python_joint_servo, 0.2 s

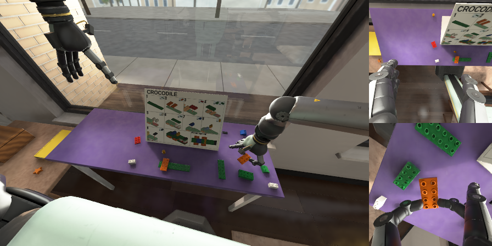R joints 105 43 -116 114 -71 4 117, 475 -217 56, 0 0 -100, 74 67 0, 25, tips 0 -23 129, 23 84 143, 0 20 131, -23 79 144. L joints -10 147 18 96 -82 55 -155, 453 406 409, 0 0 -100, 0 -100 0, 126, tips 0 76 145, 23 -74 147, 0 -74 147, -23 -74 147. Torso joints 594. Base. Camera 132 17 610, 66 15 -73, 21 -98 0
right.servo_j([1.836, 0.742, -2.033, 1.988, -1.238, 0.064, 2.046])
right.gripper.move(0.025)
right.move_thumb(0.000, -0.023, 0.129)
right.move_index(0.023, 0.084, 0.143)
right.move_middle(0.000, 0.020, 0.131)
right.move_ring(-0.023, 0.079, 0.144)
left.servo_j([-0.170, 2.558, 0.315, 1.673, -1.434, 0.960, -2.710])
left.gripper.move(0.126)
left.move_thumb(0.000, 0.076, 0.145)
left.move_index(0.023, -0.074, 0.147)
left.move_middle(0.000, -0.074, 0.147)
left.move_ring(-0.023, -0.074, 0.147)
torso.move(0.594)
base.move(0.000, 0.000, 0.000)

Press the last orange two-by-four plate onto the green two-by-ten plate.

right.servo_j([1.861, 0.725, -1.997, 2.066, -1.269, 0.080, 2.106])
right.gripper.move(0.010)
right.move_thumb(0.000, -0.020, 0.128)
right.move_index(0.023, 0.092, 0.137)
right.move_middle(0.000, 0.015, 0.129)
right.move_ring(-0.023, 0.084, 0.142)
left.servo_j([-0.171, 2.558, 0.315, 1.672, -1.433, 0.960, -2.710])
